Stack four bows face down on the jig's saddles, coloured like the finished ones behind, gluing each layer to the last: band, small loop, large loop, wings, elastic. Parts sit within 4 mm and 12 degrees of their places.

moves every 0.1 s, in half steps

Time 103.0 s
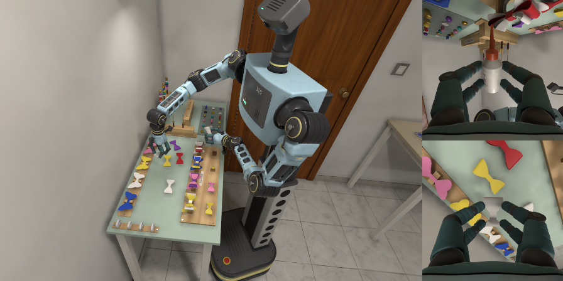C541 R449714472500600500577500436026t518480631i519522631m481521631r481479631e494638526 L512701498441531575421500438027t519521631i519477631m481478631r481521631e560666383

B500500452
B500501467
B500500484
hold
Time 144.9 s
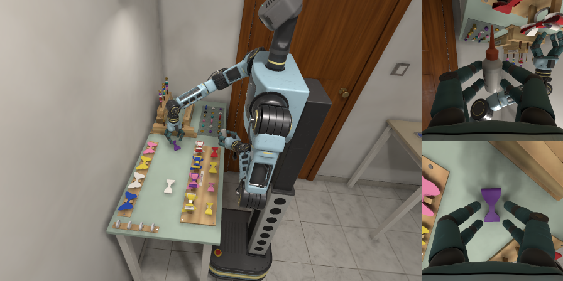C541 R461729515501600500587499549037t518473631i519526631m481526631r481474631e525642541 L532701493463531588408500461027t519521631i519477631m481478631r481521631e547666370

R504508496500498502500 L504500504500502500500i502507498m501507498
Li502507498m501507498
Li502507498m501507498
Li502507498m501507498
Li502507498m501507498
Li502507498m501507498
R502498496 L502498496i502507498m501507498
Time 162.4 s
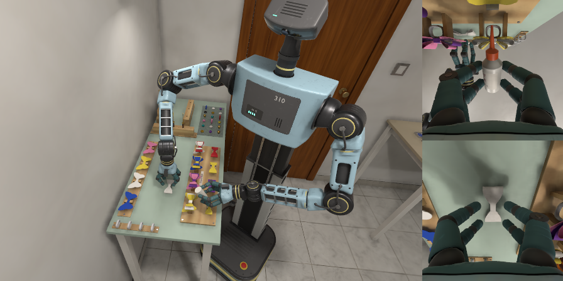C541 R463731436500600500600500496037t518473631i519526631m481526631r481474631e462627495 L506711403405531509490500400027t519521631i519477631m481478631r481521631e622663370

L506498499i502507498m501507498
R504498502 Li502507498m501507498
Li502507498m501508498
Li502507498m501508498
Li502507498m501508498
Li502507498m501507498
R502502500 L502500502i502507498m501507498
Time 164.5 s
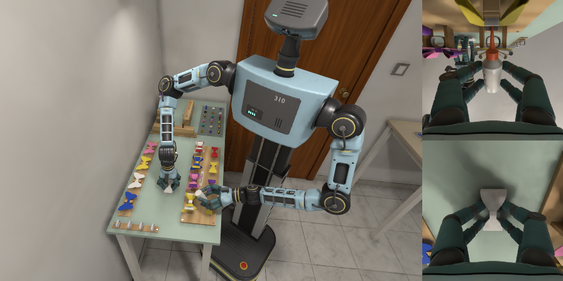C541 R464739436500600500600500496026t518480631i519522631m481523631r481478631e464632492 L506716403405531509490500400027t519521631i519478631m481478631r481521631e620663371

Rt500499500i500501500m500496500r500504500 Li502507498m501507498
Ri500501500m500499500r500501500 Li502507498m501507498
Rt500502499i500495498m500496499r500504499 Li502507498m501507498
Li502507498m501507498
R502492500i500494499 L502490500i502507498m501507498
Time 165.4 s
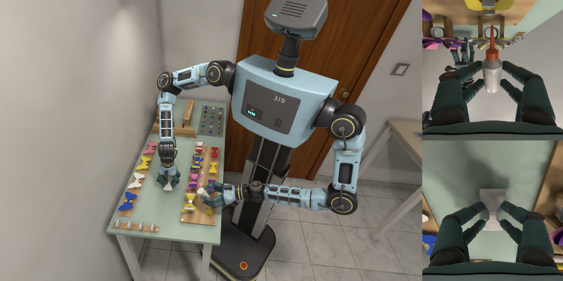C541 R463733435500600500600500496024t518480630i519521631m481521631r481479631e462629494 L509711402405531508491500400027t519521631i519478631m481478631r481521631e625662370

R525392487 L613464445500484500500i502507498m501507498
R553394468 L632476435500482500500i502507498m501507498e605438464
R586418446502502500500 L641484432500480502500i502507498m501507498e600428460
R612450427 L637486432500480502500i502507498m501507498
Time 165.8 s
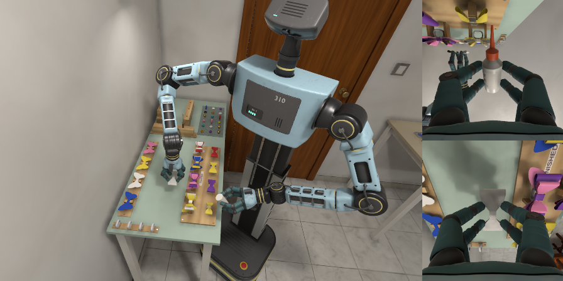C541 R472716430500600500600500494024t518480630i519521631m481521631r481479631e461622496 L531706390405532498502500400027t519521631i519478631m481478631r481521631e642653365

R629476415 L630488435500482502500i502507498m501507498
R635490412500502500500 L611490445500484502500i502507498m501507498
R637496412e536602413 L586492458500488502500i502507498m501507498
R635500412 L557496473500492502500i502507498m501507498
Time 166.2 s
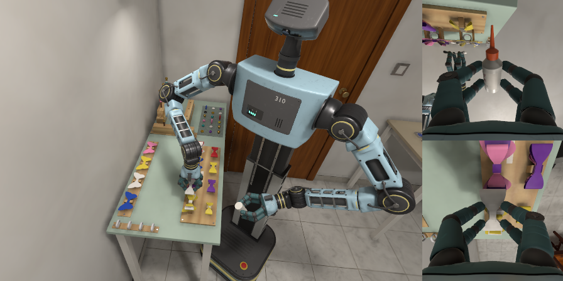C541 R491714417500600501600500494024t518480630i519521631m481521631r481479631e465638485 L547704382406532491509500400027t519521631i519478631m481478631r481521631e653641359

R635504414 Li502507498m501507498
R620522424498502498500 Li502507498m501507498
R592554443 Li502507498m501507498
R556574465 Li502507498m501507498
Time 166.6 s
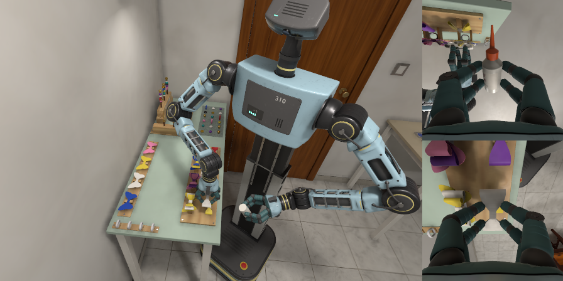C541 R512720403500600500600500492024t518480630i519521631m481521631r481479631e474652470 L550704380406531489511500401027t519521631i519478631m481478631r481521631e654639359

R528574485 Li502507498m501507498
R510554497 Li502507498m501507498
R502530504500500500500 Li502507498m501507498
Li502507498m501507498
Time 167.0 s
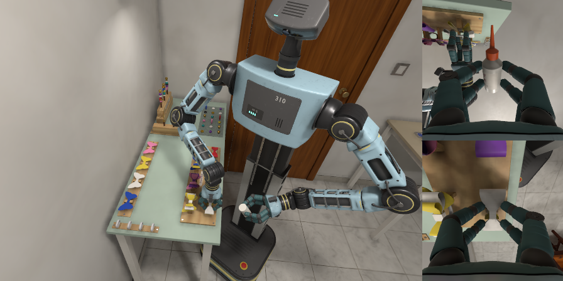C541 R515728402500600500600500492024t518480630i519521631m481521631r481479631e479655467 L550704380406531489511500401027t519521631i519478631m481478631r481521631e654639359

Li502507498m501507498
L502498502i502507498m501507498
Li502507498m501507498
Li502507498m501507498
Li502507498m501507498
R498500502 L498500502i502507498m501507498
Li502507498m501507498
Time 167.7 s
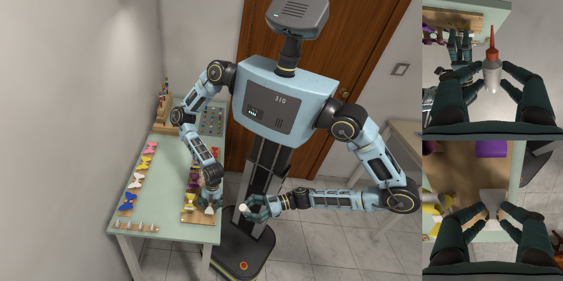C541 R514728402500600500600500492024t518480630i519521631m481521631r481479631e479655467 L550704380406531489511500401027t519521631i519478631m481478631r481521631e655639359

R498500502 Li502507498m501507498
R498500502 Li502507498m501507498
Li502507498m501507498
Li502507498m501507498
Li502507498m501507498
R500502502 Li502507498m501507498
R500508502t500502500i500496498m500497499r500503499 Li502507498m501507498
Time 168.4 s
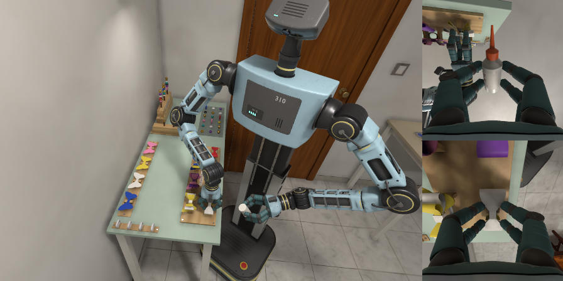C541 R514728402500600500600500492024t518480630i519521631m481521631r481479631e478655467 L550704380406531489511500401027t519521631i519478631m481478631r481521631e654639359

R500514502498498498500 Li502507498m501507498
R502518502i500497499m500498500 Li502507498m501507498
R500520502 Li502507498m501507498
R500514502500500500500t500501500 Li502507498m501507498
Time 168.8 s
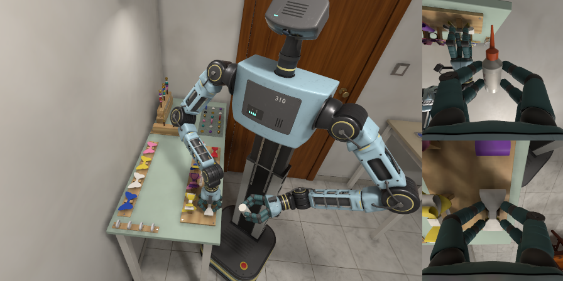C541 R514731402501600500600499493024t518480631i519521631m481522631r481479631e479656467 L550704380406531489511500401027t519521631i519478631m481478631r481521631e654639359

Ri500497499 Li502507498m501507498
Rr500502500 Li502507498m501507498
Li502507498m501507498
Ri500498499 Li502507498m501507498
Li502507498m501507498
Ri500499500m500499500r500501500 Li502507498m501507498
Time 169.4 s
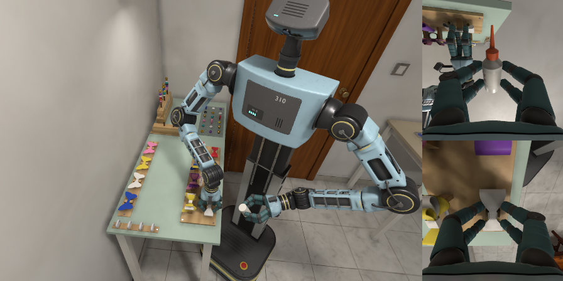C541 R514732402501600500600499493024t518480631i519521630m481522631r481478631e479656467 L550704380406531489511500401027t519521631i519478631m481478631r481521631e654639359

Rt500500499i500499500m500501500r500500499 Li502507498m501507498
Rt500498500i500502500m500502500r500498500 Li502507498m501507498
Rt500495500i500504500m500504500r500496500 Li502507498m501507498
Ri500505500m500505500r500495500 Li502507498m501507498
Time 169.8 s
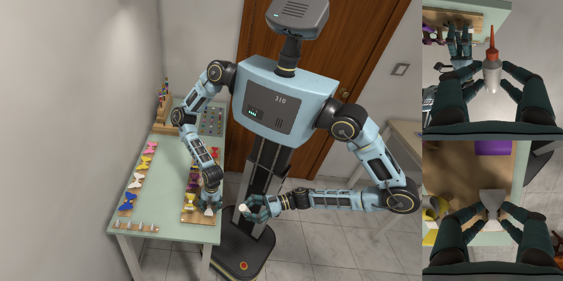C541 R514732402501600500600499493028t518478631i519522631m481523631r481477631e479656467 L550704380406531489511500401027t519521631i519478631m481478631r481521631e654639359

Rt500495500i500503500m500503500r500497500 Li502507498m501507498
Ri500502500 Li502507498m501507498
Li502507498m501507498
R502490500 Li502507498m501507498
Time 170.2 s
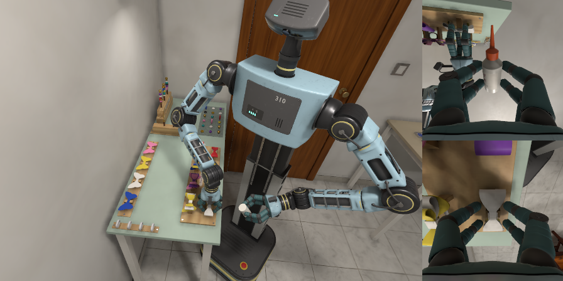C541 R514732402501600500600499493036t518474631i519526631m481526631r481474631e479656467 L550704380406531489511500401027t519521631i519478631m481478631r481521631e654639359

R502476500 Li502507498m501507498
R498450504 Li502507498m501507498
R493422509 Li502507498m501507498
R474416533 L495500511i502507498m501507498
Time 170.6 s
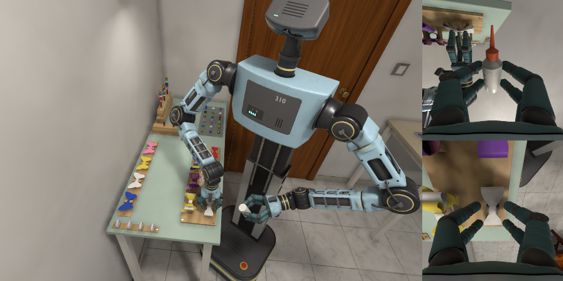C541 R514725402501600500600499493036t518473631i519526631m481526631r481474631e477655468 L550704380406531489511500401027t519521631i519478631m481478631r481521631e654639359

R443430569e441444567 L485502524500502500500i502507498m501507498
R415456602 L467504548500506500500i502507498m501507498
R397478624 L446506575500512500500i502507498m501507498
R390490633i500501500 L428510597500516500500i502507498m501507498
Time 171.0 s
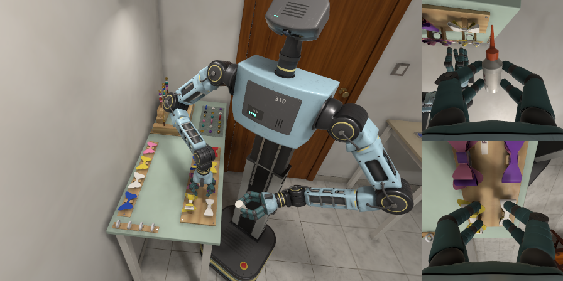C541 R503717415501600499600499493036t518473631i519526631m481526631r481474631e468644482 L546705386405531492509500400027t519521631i519478631m481478631r481521631e652643361

R390496635 L416512612500518500500i502507498m501507498
R390498633 L411512619500518500500i502507498m501507498
R390498631 L407512623500520500500i502507498m501507498
R390498631 L407512625500520500500i502507498m501507498
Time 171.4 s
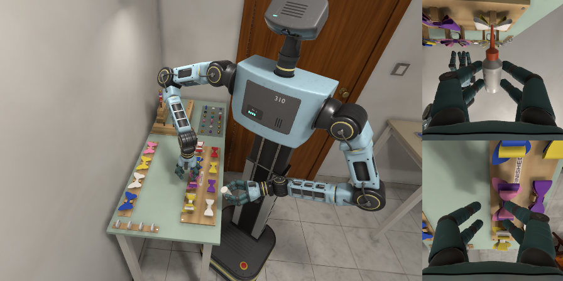C541 R484716437501600499600499493037t518473631i519527631m481526631r481474631e462622499 L531707405405531501499500400027t519521631i519478631m481478631r481521631e643655371

R390498631 L405514625500520500500i502507498m501507498e413558566
R390496631 L409512621500520498500i502507498m501507498
R390496631 L414512614500520498500i502507498m501507498
R390496629500502502500 L428510597500518498500i502507498m501507498
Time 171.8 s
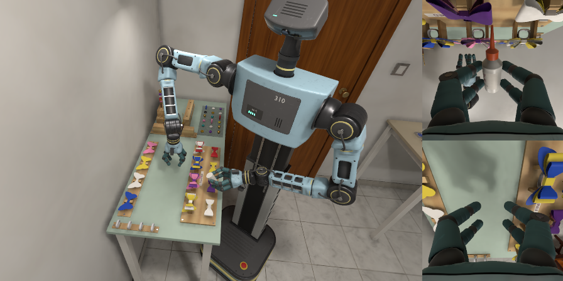C541 R466716459501600500600499493037t518473631i519527631m481526631r481474631e461600505 L516709425405531511488500401027t519521631i519478631m481478631r481521631e629664382

R390498629 L448508572500514500500i502507498m501507498
R390496629 L467506546i502507498m501507498
R390496629 L485504524i502507498m501507498
R390496629 Li502507498m501507498
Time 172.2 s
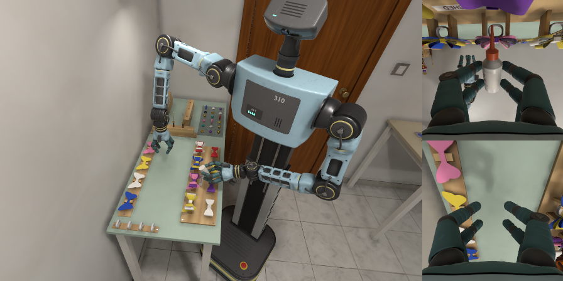C541 R448716480501600499600499492037t518473631i519527631m481526631r481474631e462590505 L508711435406530517483500402027t519521631i519478631m481478631r481521631e621666388

R388498629 Li502507498m501507498
R397514618500500504500 Li502507499m501507499
R416544596 Li502507499m501507499
R447566564 Li502507498m501507498
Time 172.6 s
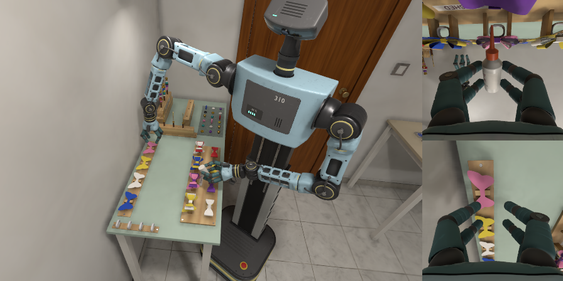C541 R431718500500600500600500492037t518473631i519527631m481526631r481474631e462594506 L508711435406531517482500402027t519521631i519477631m481478631r481521631e620666388

R474570533 Li502507498m501507498
R493556513 Li502507498m501507498
Li502507498m501507498
R506514497 Li502507498m501507498
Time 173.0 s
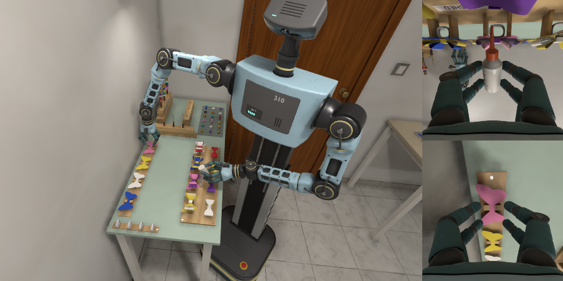C541 R427728505500600500600500492037t518473631i519527631m481526631r481474631e462605505 L508711435406531517482500402027t519521631i519477631m481478631r481521631e620666388

Li502507498m501507498
Li502507498m501507498
Li502507498m501507498
Li502507498m501507498
Li502507498m501507498
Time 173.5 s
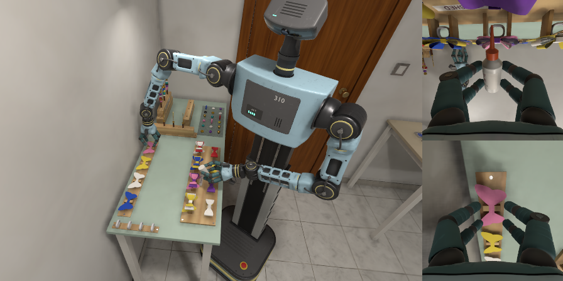C541 R427729504500600500600500492037t518473631i519527631m481526631r481474631e462605505 L508711435406531517482500402027t519521631i519478631m481478631r481521631e620666388

R504498498 Li502507498m501507498
R506498497 L504500498i502507498m501507498
Li502507498m501507498
R504498498 Li502507498m501507498
Li502507498m501507498
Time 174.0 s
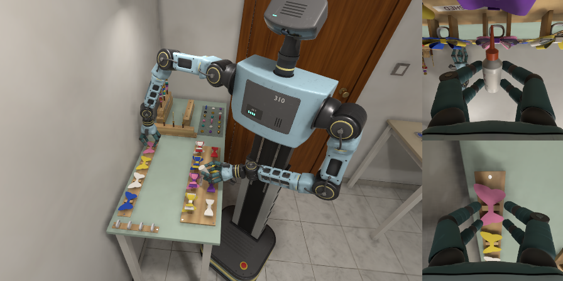C541 R428729504500600500600500492037t518473631i519527631m481526631r481474631e462605505 L508711435406531517482500402027t519521631i519478631m481478631r481521631e621666388

Li502507498m501507498
Li502507498m501507498
Rt500495500i500505500m500505500r500494500 Li502507498m501507498
Rt500492500i500508500m500508500r500491500 Li502507498m501507498
R502500500r500492500 Li502507498m501507498
R502516496 L502508500i502507498m501507498
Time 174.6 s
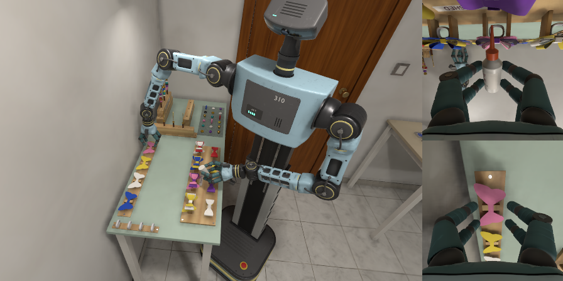C541 R427729504500600500600500492049t518467631i519533631m481532631r481467631e462605505 L508711435406531517482500402027t519521631i519478631m481478631r481521631e621666387

R501536494 L502518500i502507498m501507498
R501546492 L502524500i502507498m501507498
R502544496 L502524498i502507498m501507498
R502530498 L502518498i502507498m501507498
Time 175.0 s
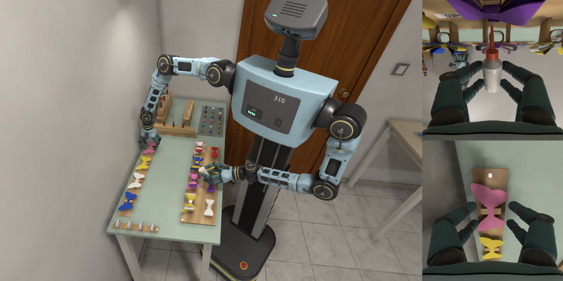C541 R427735503500600500600500492052t518466631i519534631m481534631r481466631e462612504 L508714435406531517482500402027t519521631i519477631m481478631r481521631e619667387

R504516500 Li502507498m501507498
Li502507498m501507498
Li502507498m501507498
Li502507498m501507498
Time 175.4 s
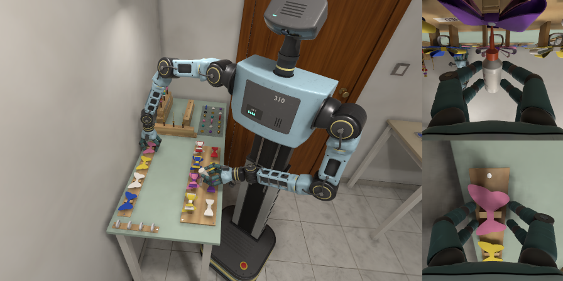C541 R427737503500600500600500492053t518466631i519534631m481534631r481466631e462614503 L508715435406531517482500402027t519521631i519477631m481478631r481521631e618667387

Li502507498m501507498
Rt500505500i500495500m500495500r500505500 Li502507498m501507498
Li502507498m501507498
Rt500505500m500495500 Li502507498m501507498
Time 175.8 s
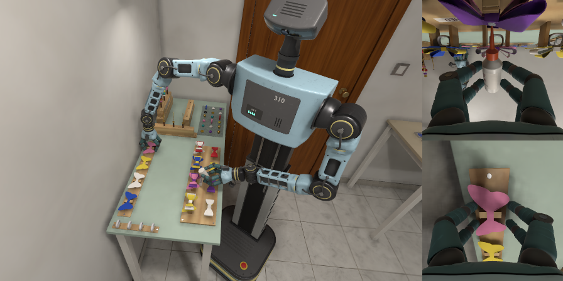C541 R427737503500600500600500492047t518469631i519532631m481531631r481468631e462614503 L508715435406531517482500402027t519521631i519478631m481478631r481521631e618667387

Rt500505500i500495500m500495500r500505500 Li502507498m501507498
Rt500505500i500495500m500495500r500505500 Li502507498m501507498
Rt501500500i500500501m500499500r500501500 Li502507498m501507498
Rt500501500i500497500m500496499r500503500 Li502507498m501507498
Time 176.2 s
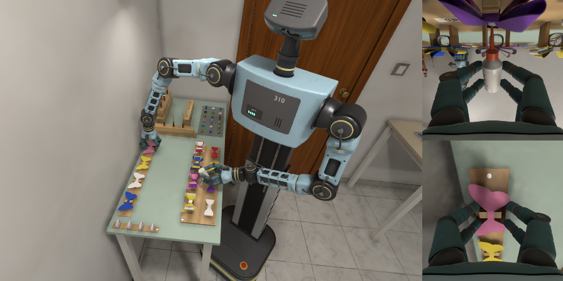C541 R427737503500600500600500492041t518472631i519530631m481529632r481471631e462614503 L508715435406531517482500402027t519521631i519478631m481478631r481521631e618667387

Li502507498m501507498
R502490500i500496499 L502490500i502507498m501507498
R502476500m500497499 L502474500i502507498m501507498
R502452500 L512458485500498500500i502507498m501507498
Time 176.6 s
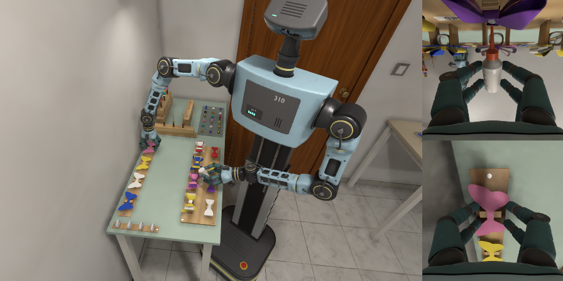C541 R427736503500600500600500492041t518471631i519529631m481528631r481471631e462613504 L508714435406531517482500402027t519521631i519477631m481478631r481521631e619667387

R502428498i500498499 L531452456500494500500i502507498m501507498
R513406488m500498500 L554456421500488500500i502507498m501507498
R537392470 L573466395500484500500i502507498m501507498
R571400448e511388509 L583478378500482500500i502507498m501507498
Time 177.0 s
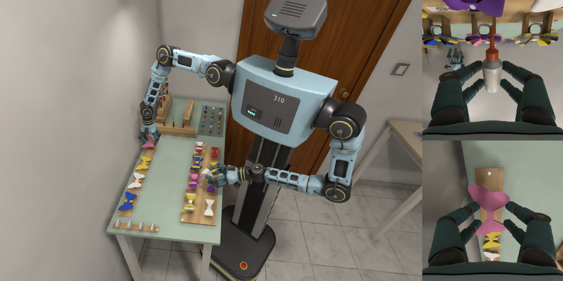C541 R429723502499600500600501492041t518471631i519529631m481528631r481471631e462599506 L515707425406532512487500401027t519521631i519477631m481478631r481521631e630664382

R602430422e510410501 L588484369500480502500i502507498m501507498
R624462405500500498500 L588488369500480502500i502507498m501507498
R637486396 L583488376500480502500i502507498m501507498
R640496390 L570490393498484502500i502507498m501507498
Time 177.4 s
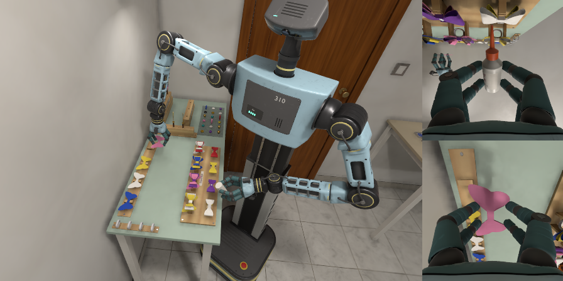C541 R447714489500600501600500492041t518471631i519529631m481529631r481471631e463587506 L529705404405532502498500400027t519521631i519478631m481478631r481521631e644655372

R640498388 L553492418498488502500i502507498m501507498
R638498390 L536494444500492502500i502507498m501507498
R637498392 L521496469i502507498m501507498
R637498392 L511498487500496500500i502507498m501507498
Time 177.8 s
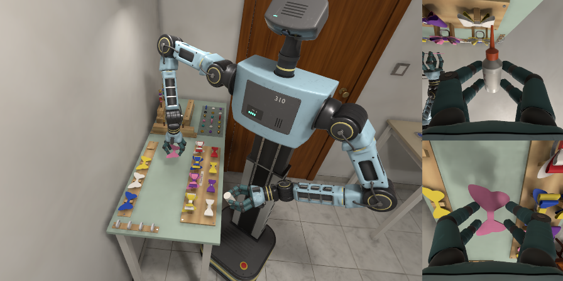C541 R469714471500600501600500492041t518471631i519529631m481529631r481471631e463592507 L536704393405531498503500400027t519521631i519478631m481478631r481521631e649649366

R637498394 Li502507498m501507498
R637498394 Li502507498m501507498
R637498394 Li502507498m501507498
R639498394 Li502507498m501507498
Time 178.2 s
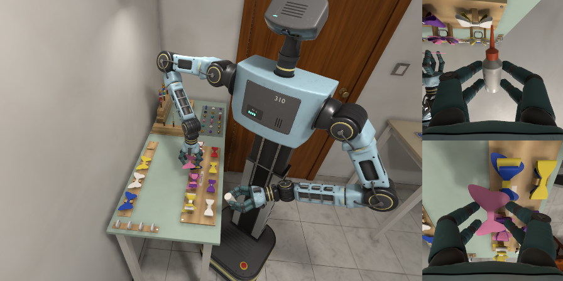C541 R489714456500600501600500492041t518472631i519529631m481529631r481471631e461611504 L537704392405531496504500400027t519521631i519478631m481478631r481521631e649649366

R639500394 Li502507498m501507498
R628514403 Li502507498m501507498
R606542420 Li502507498m501507498
R576564443 Li502507498m501507498
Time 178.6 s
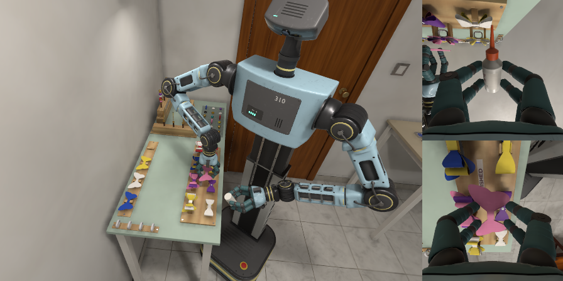C541 R512717437500600501600500492041t518472631i519529631m481529631r481471631e467637493 L537704392405531496504500400027t519521631i519478631m481478631r481521631e649649366

R545570469 Li502507498m501507498
R521558488e520532478 Li502507498m501507498
R506536499 Li502507498m501507498
Li502507498m501507498
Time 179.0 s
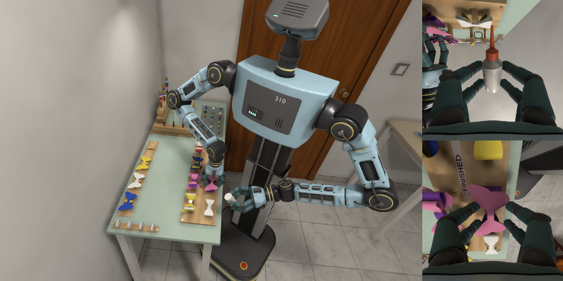C541 R518727433500600501600500492041t518472631i519529631m481529631r481471631e472645488 L537704392405531496504500400027t519521631i519478631m481478631r481521631e649649366

Li502507498m501507498
Li502507498m501507498
Li502507498m501507498
Li502507498m501507498
Li502507498m501507498
Li502507498m501507498
R500500502 L500500502i502507498m501507498
Li502507498m501507498
Li502507498m501507498
Li502507498m501507498
Li502507498m501507498
Li502507498m501507498
Li502507498m501507498
R500506500 Li502507498m501507498
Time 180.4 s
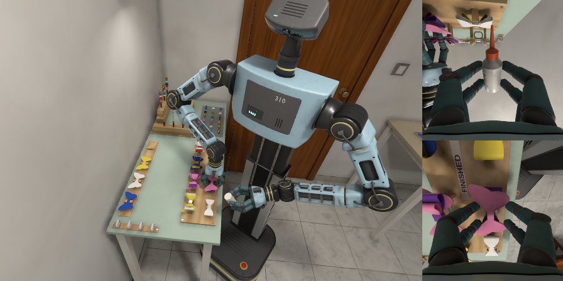C541 R517727434500600500600500492041t518472631i519529631m481529631r481471631e472645488 L537704392405531496504500400027t519521631i519478631m481478631r481521631e649649366

R500514500 Li502507498m501507498
R500520500 Li502507498m501507498
R500520500 Li502507498m501507498
R500514500 Li502507498m501507498
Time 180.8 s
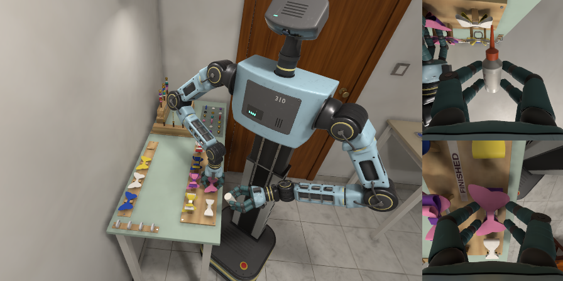C541 R517730433500600500600500492041t518472631i519529631m481529631r481471631e473646488 L537704392405531496504500400027t519521631i519478631m481478631r481521631e649649366

Li502507498m501507498
Li502507498m501507498
Li502507498m501507498
Li502507498m501507498
Li502507498m501507498
Rt500501500i500499500m500498500r500501500 Li502507498m501507498
Rt500501500i500499500m500499500r500501500 Li502507498m501507498
